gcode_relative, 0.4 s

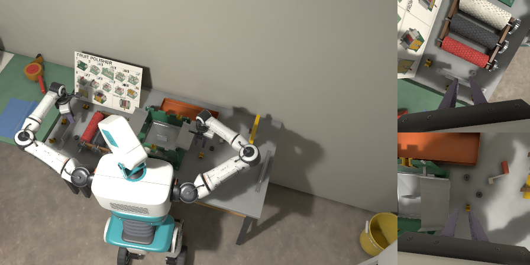R 413 -238 123, 1 6 -100, -21 -98 -6, 31. L 449 484 139, 0 0 -100, -91 -42 0, 33. Base. Camera -559 -346 1832, 52 6 -85, 15 -99 2

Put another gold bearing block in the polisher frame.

T1 G91 G1 X-10.6 Y-10.0 Z-51.9 A-2.7 B0.7 C6.0 S31.5
T2 G91 G1 X10.4 Y23.5 Z-15.5 A0.4 B-0.3 C16.0 S32.7
